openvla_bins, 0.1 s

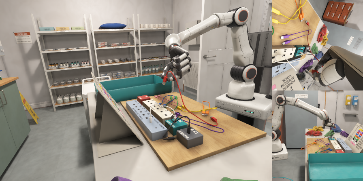R 147 -62 686, -67 59 -45, 72 39 -58, 0, tips 22 51 176, 23 80 178, 9 64 89, -14 61 79, -31 59 72. Base. Camera 388, -6 -96 -29

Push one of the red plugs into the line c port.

113 138 135 123 147 124 0 128 128 128 128 128 128 128 128 128 128 128 128 128 128 128 128 128 128
